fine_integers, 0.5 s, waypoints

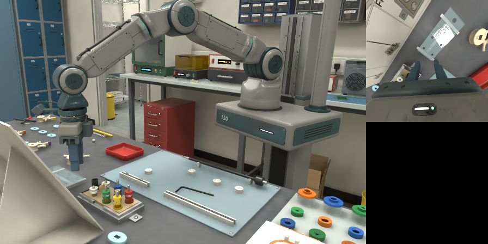R 729 -37 62, 0 0 -100, -49 -87 0, 36. Camera 922 724 385, -56 -79 -27, -82 57 2
72914,-3692,6236,30358,-7948,-11,3578

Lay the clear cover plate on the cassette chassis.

75772,-10188,5180,26885,-16275,16,3578
